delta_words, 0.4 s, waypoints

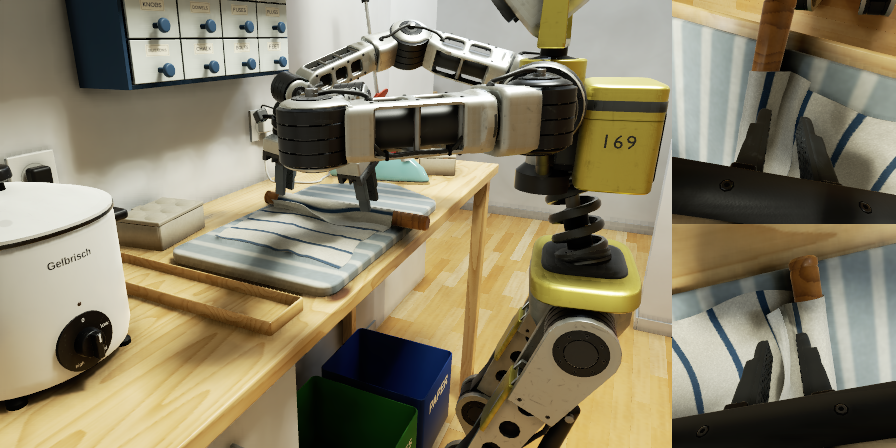R -112 297 1099, -11 98 19, 47 -11 87, 24. L 60 296 985, 17 93 31, -45 36 -82, 25. Base. Camera 380, 0 33 94, 100 1 0

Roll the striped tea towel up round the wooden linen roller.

R right 15 up 26 near 7 tipnear 17 tipleft 4 open 15 L left 22 up 52 near 44 tipnear 2 cw 1 tipright 1 open 17 B500500500
